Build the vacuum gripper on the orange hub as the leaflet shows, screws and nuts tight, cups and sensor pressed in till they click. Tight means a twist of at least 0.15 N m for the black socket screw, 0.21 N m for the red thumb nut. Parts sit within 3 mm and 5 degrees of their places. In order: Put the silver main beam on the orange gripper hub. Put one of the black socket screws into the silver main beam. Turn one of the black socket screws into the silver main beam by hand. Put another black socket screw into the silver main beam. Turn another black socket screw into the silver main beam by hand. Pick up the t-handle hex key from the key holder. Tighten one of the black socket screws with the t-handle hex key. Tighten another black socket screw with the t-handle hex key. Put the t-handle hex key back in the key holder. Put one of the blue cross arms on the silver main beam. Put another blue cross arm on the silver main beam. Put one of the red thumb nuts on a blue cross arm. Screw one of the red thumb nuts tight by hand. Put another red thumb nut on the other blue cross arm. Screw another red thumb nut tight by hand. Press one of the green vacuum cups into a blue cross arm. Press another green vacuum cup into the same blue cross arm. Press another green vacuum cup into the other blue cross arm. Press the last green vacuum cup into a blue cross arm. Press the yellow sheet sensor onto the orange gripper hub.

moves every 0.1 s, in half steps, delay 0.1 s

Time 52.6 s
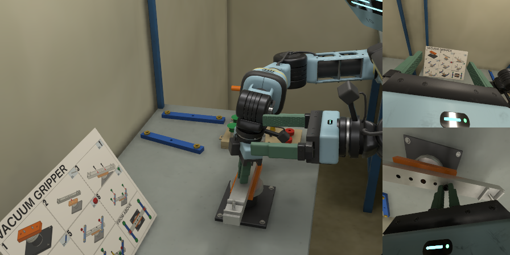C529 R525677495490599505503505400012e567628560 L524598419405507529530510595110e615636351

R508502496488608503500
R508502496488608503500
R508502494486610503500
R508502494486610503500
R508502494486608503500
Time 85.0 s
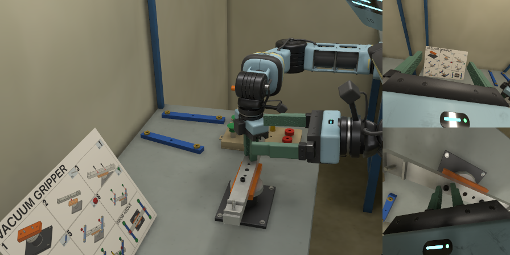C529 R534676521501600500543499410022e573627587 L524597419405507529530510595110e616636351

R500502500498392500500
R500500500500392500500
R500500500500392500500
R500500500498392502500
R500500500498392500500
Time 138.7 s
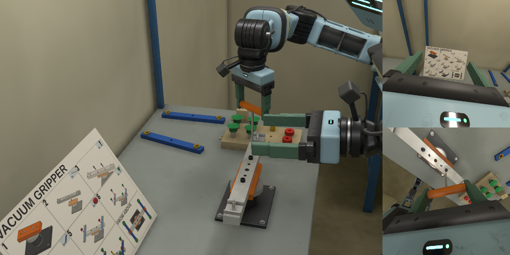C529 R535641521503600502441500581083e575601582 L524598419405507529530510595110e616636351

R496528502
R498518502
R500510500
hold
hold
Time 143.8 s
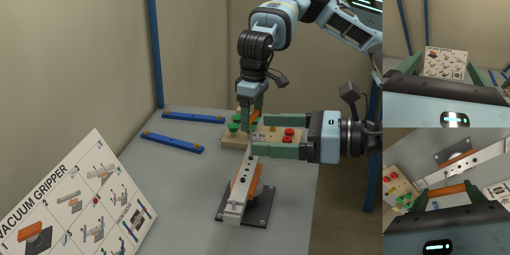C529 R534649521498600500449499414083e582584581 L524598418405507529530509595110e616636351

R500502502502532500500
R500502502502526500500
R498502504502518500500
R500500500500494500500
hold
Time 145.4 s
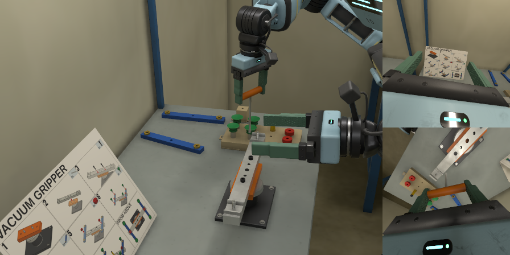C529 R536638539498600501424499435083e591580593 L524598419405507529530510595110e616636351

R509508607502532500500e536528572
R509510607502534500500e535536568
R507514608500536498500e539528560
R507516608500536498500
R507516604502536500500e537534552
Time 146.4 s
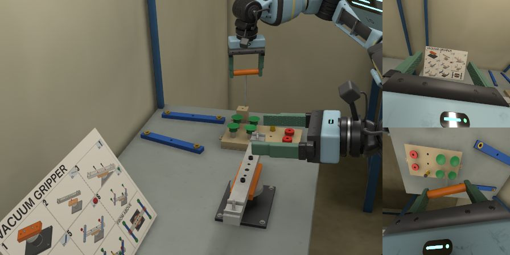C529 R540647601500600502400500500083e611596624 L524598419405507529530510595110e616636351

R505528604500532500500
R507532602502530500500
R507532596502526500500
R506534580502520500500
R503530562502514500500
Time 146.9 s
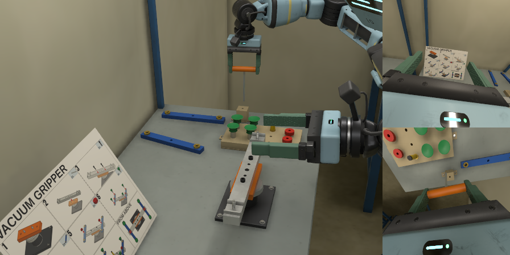C529 R542656628501600502404501527083e618603630 L524598419405507529530510595110e616636351

R500524538502508500500
R501514522500506502500
R502508508
R500502502500500500500
hold
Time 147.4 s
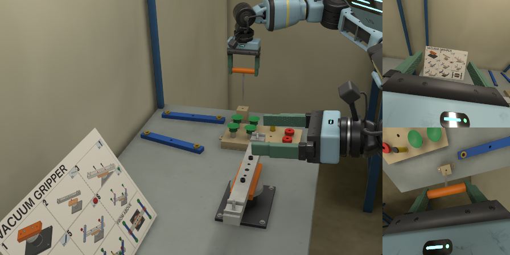C529 R543661636501600503406500534083e619606632 L524598419405507529530510595110e616636351

hold
hold
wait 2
R500512498
R498526498
R498526498
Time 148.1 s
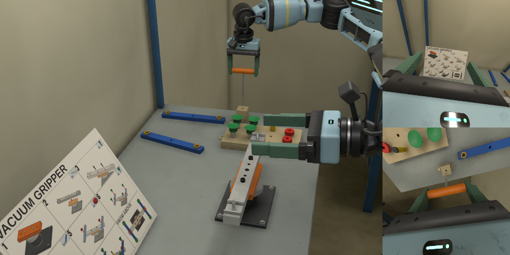C529 R542662635501600503406500533083e618606632 L524598419405507529530510595110e616636351

R498518498
R500510500e498494498
Re498492498
hold
R500498500
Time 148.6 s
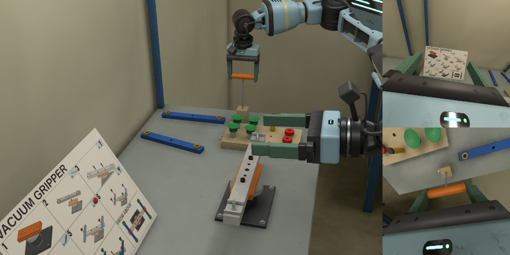C529 R542666635501600503406500533083e618607631 L524598419405507529530510595110e615636351

hold
hold
hold
R500500500502500500500
hold
R498504500
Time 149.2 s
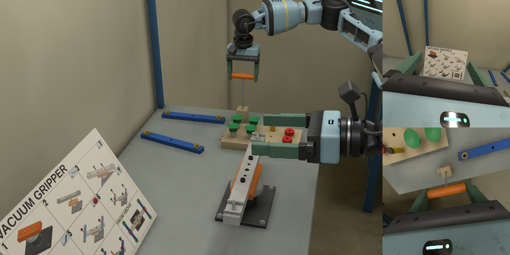C529 R542666635501600504406500533083e618607632 L524598419405507529530510595110e616636351

R498508500
R500510500
R500510500
R500512500
R500500500
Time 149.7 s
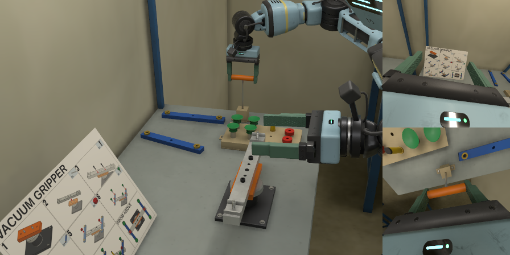C529 R542667635501600504406500533083e618607631 L524597418405507529530510595110e616636351

hold
hold
hold
hold
hold
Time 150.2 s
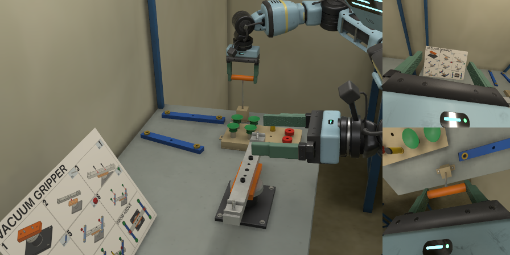C529 R542667635501600504406500533083e618607632 L524598419405507529530509595110e616636351

R500492500
R500486500
R500488500
hold
hold
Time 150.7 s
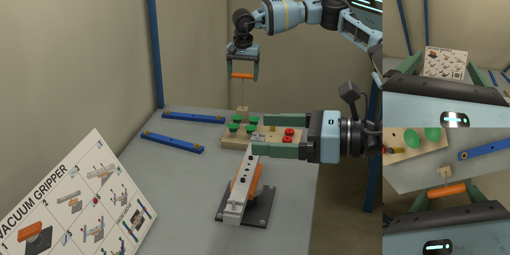C529 R542665635501600504406500533083e618607631 L524598419405507529530510595110e616636351

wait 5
R500504500
R500506500498500500500
R500508500
R500510500
R500512500
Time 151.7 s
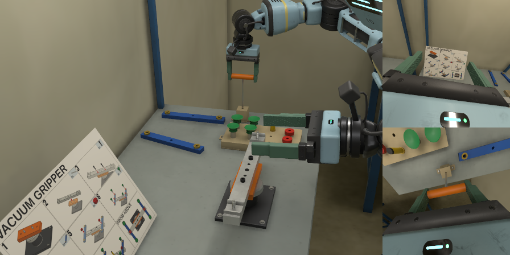C529 R542667635501600503406500533083e618607632 L524598419405507529530510595110e616636351

R500510500
R500510500
R500510500
R500510500
R500510500
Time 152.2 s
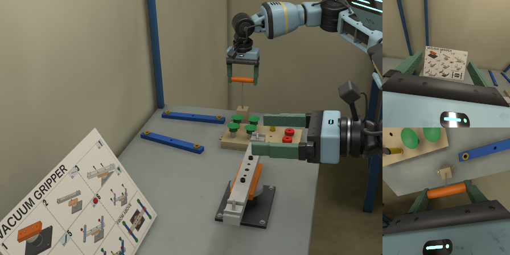C529 R542670635501600503406500533083e618608632 L524598419405507529530510595110e616636351

R502512500
R502512500
R500510500
R500510500
R500510500
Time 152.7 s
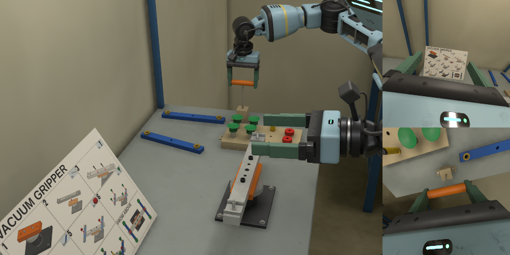C529 R542673635501600503406500533083e618610632 L524598419405507529530510595110e616636351

R500510500
R500510500
R500510500
R500510500
R500510500
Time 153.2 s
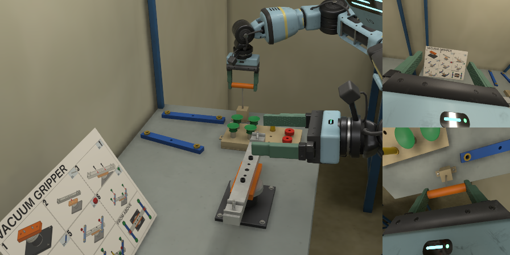C529 R542676635501600503406500533083e617611632 L524598419405507529530510595110e616636351

R500510500
R500510500
R500510500
R500508500
hold
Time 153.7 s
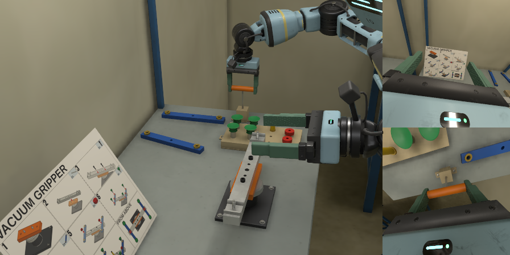C529 R542678635501600503406500533083e617612632 L524598419405507529530510595110e616636351

hold
R500504500500500500527
hold
R500502500
hold
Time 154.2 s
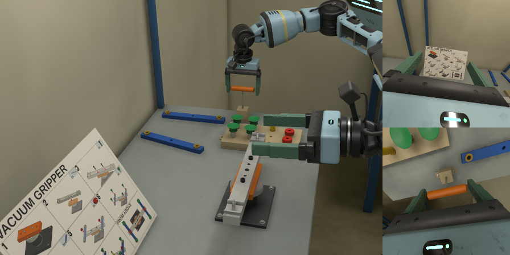C529 R542679635502600503406500533106e617612632 L524598419405507529530510595110e616636351

hold
R500500500
hold
hold
R500486500
R500462500
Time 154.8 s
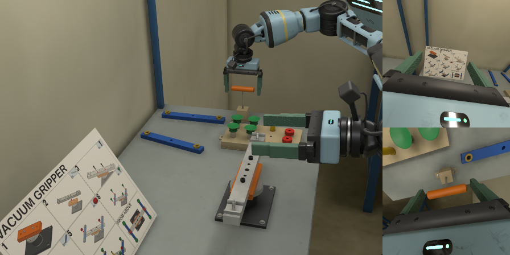C529 R542679635501600503406500533110e617612632 L524598419405507529530510595110e616636351

R490446494502494502497
R471440483504484506500e487472487
R448454465506472508486
R426480450507462510500
R415506442511456511484
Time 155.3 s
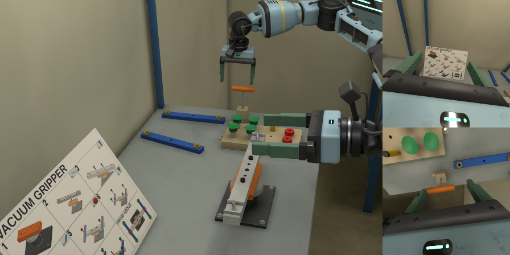C529 R534666630496600506402495518095e614607630 L524598419405507529530510595110e616636351

R413520442515452513500
R413528442517448513484
R415532444517446513500
R417536446519446513491
R417540446523446511500e446512451
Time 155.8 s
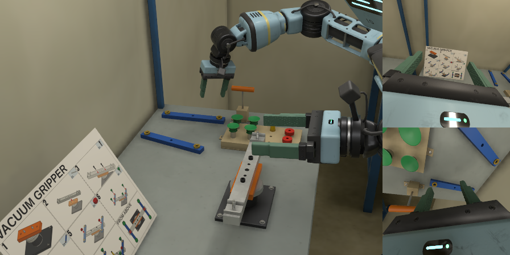C529 R510673615480597514406485470058e598608619 L524598419405507529530510595110e616636351

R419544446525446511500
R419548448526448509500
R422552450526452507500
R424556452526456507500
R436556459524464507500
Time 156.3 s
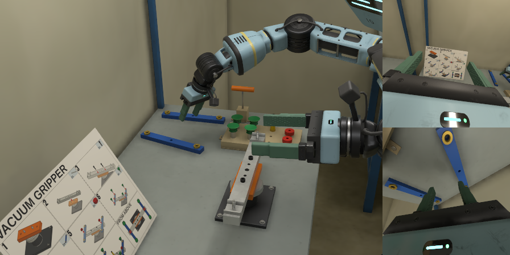C529 R488685600464591523432491427056e583615604 L524598419405507529530510595110e616636351

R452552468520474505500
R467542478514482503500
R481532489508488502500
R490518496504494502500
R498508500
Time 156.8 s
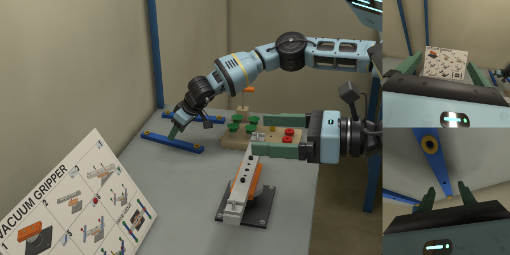C529 R478697594457586527448500415056e575625591 L524598419405507529530510595110e616636351

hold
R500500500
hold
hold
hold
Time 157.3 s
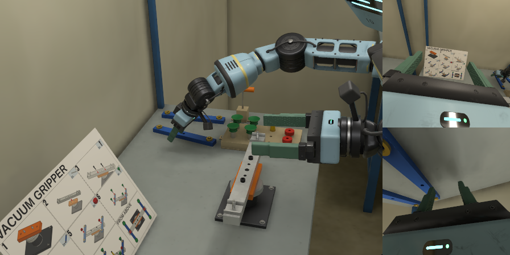C529 R478697594457586527448501415056e574626591 L524598419405507529530510595110e616636351

hold
R519488517
R538478534
R550484545
R550500541500498500500
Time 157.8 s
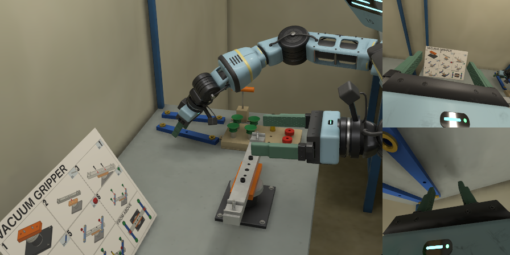C529 R483694598456586527448501415056e577622597 L524598419405507529530510595110e616636351

R537512528
R519514515
R508510506
hold
hold
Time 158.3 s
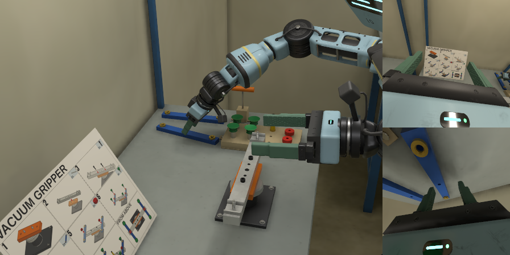C529 R490697604456586527449501414056e583620606 L524598419405507529530509595110e616636351

hold
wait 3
R509512510498502498500
R519524521e513516519
R519532519500502500500e513522519
R511532513500502500500
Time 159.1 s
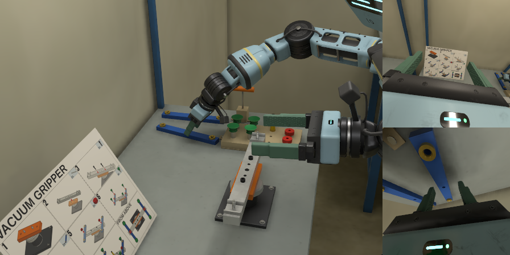C529 R493700606457586527448501415056e585622608 L524598419405507529530510595110e616636351

R504528504
R502520502
R500510500
hold
R500500500
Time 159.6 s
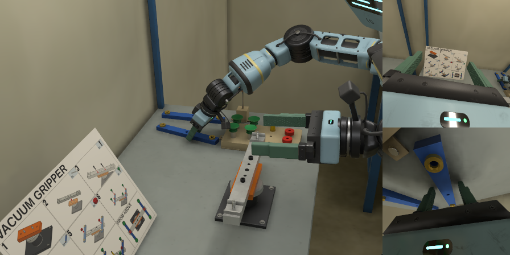C529 R494706607457586527447501415056e585625609 L524598419405507529530510595110e616636351

R500500500500500500460
R500500500500500500460
R500500500500500500460
R500500500500500500465
hold
hold
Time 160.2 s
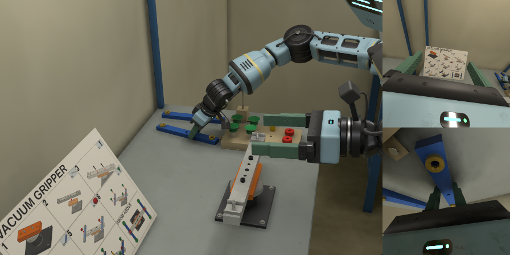C529 R494706607457586527447501415029e585625609 L524598419405507529530510595110e616636351

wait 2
R500474500
R502444498500498500500
R508414490
R519406481500496500500
R528406469502494500500e529444521
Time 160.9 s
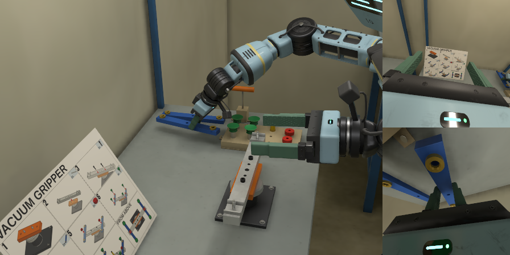C529 R495693606457587526448500414029e587620611 L524598419405507529530510595110e616636351

R538414458502492500500e529440519
R549426446500492502500
R557436441500494500500
R561448435500494500500
R564456431500492500500
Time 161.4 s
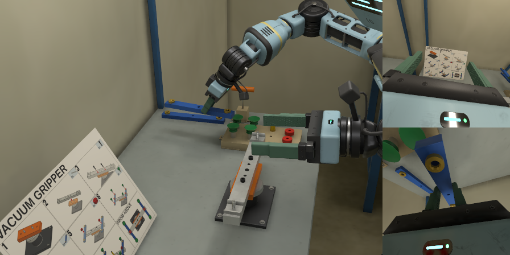C529 R507673593456586524454501411029e595606617 L524598419405507529530510595110e616636351

R568466427500490500500
R570472425500492500500e514472501
R570478425500492500500e508470494
R570484423500492500500
R570490423500492500500
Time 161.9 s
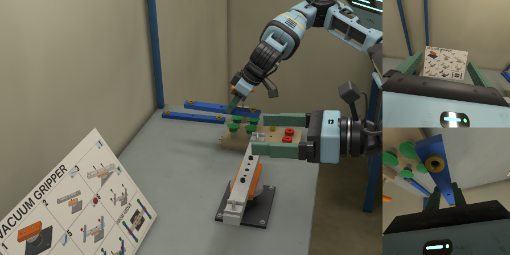C529 R524665575454586520460501408029e600599618 L524597419405507529530510595110e616636351

R570494423500492500500
R570498423500494500500e483480475
R568502427500494500500e480476467
R557506437
R547508450500496500500
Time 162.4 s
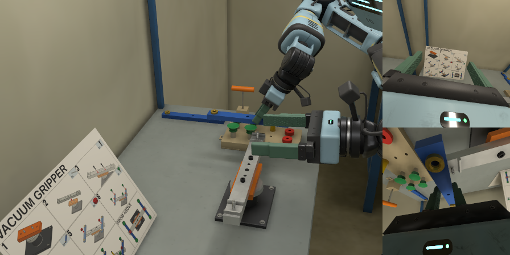C529 R542664555452586517466501406029e597594613 L524598419405507529530510595110e616636351

R532508466
R521508479
hold
hold
R500498500
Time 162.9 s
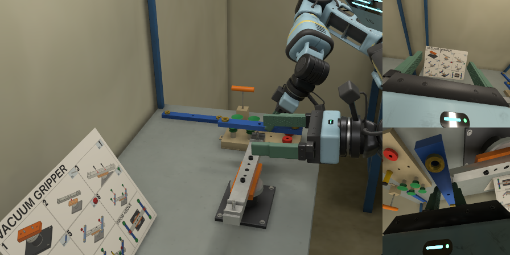C529 R550666546452586517468501405029e593593608 L524598419405507529530510595110e616636351

hold
hold
R500498500502498502500
hold
R500498500500500502500
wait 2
R500500500
R496504500
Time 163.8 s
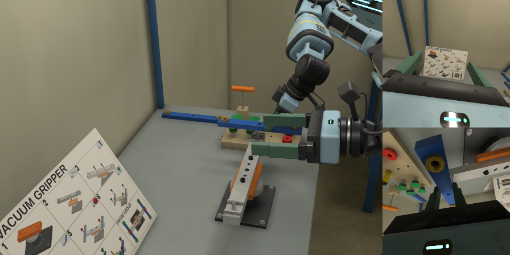C529 R550666546452586516469500405029e593593608 L524598419405507529530510595110e616636351

R494506500500498502500
R494508500
R498508500
R500508500
R500508500
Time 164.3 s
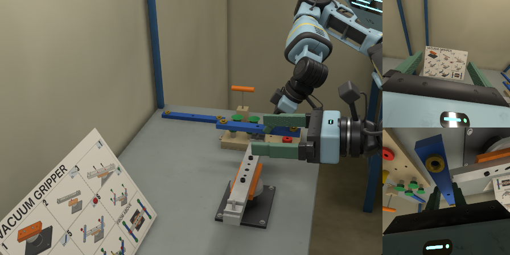C529 R549668546451586516469500405029e592595608 L524598419405507529530510595110e616636351

R500510500
R500508500
R502508498
R502508498e498498500
R500510500e498498500
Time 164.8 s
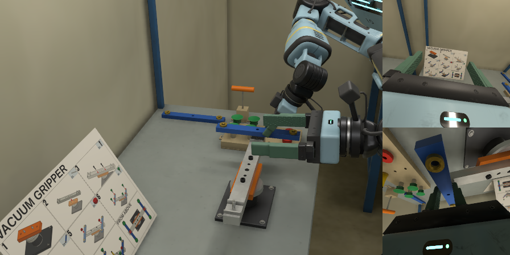C529 R548671546451586516469500405029e591596608 L524598419405507529530510595110e616636351

R500508500
R500510500
R500510500
R500508500
R502506500
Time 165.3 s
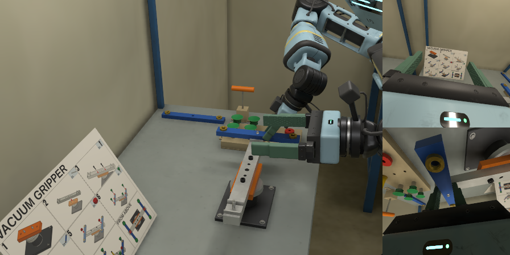C529 R549674546451586516469500405029e590597607 L524598419405507529530510595110e616636351

R502506500
hold
hold
R500498500
hold
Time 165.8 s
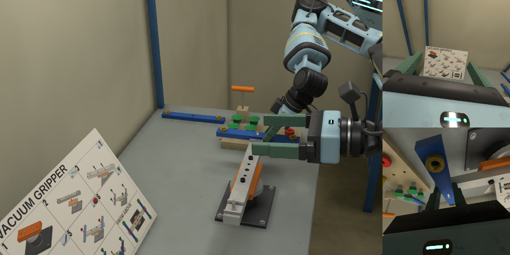C529 R549675546450585516469500405029e590598607 L524598419405507529530510595110e616636351

hold
R500498500500500502500
hold
hold
R500498498500500500500
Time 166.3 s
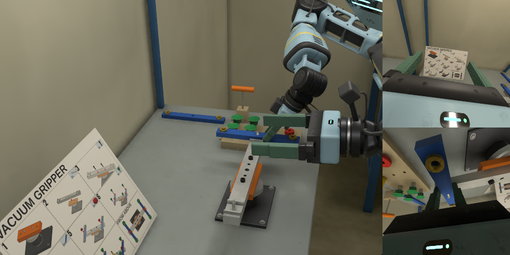C529 R549675546451585516469500405029e590598607 L524598419405507529530510595110e616636351

R500498498500502500500
hold
R500500500500500500526
hold
hold
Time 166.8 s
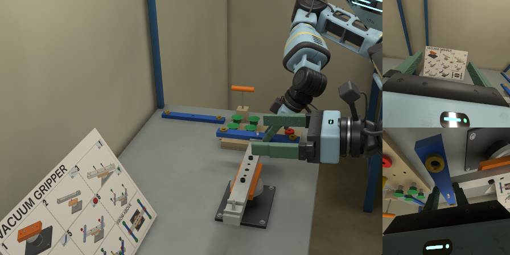C529 R549675546451586516469500405042e590598607 L524598419405507529530510595110e616636351

hold
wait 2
R500496500
R500476500
R500454500
R502446500
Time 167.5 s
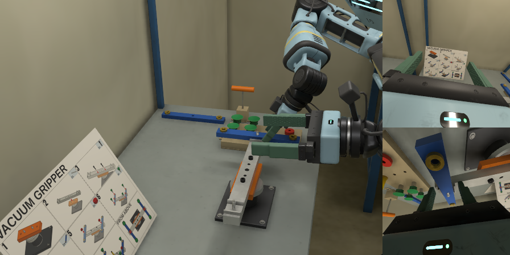C529 R548673546451586516469500405055e590597607 L524598419405507529530510595110e616636351

R500448500
R498460500e516474503
R500474500
R500488500
hold
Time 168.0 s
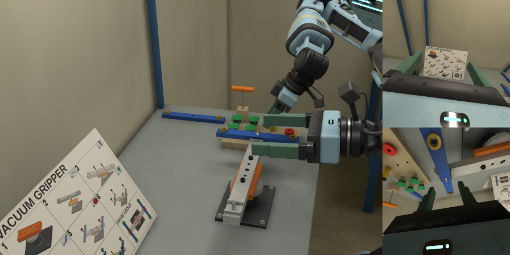C529 R549661546451586516469500405055e595591608 L524598419405507529530510595110e616636351

hold
hold
B504501504
B516505517
B531511533
B541515544
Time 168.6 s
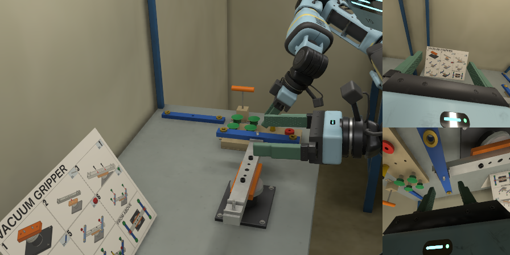C529 R546660544450586515471500404055e590591607 L524597416404506527528510596110e616636350

B543516547
B537513540
B523508525
hold
hold
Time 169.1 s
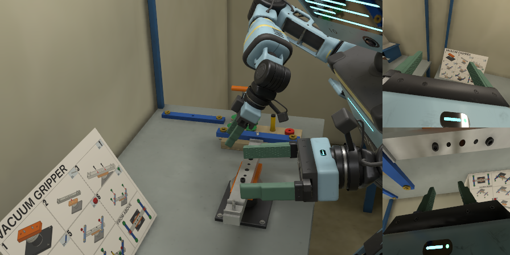C529 R517661521450586508485500401055e554591591 L514598391401507513514509599110e617636341

hold
hold
hold
hold
hold
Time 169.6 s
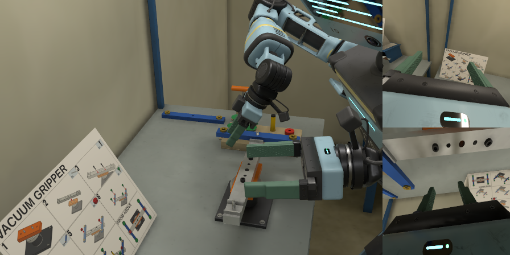C529 R519661522449586508485500401055e554591591 L516598392401507513514509599110e617636341

R497490526500500498500
R491484554498502496500
R488488579496502494500
R485498593496502492500e562528583
R485504599499502490500e564532577
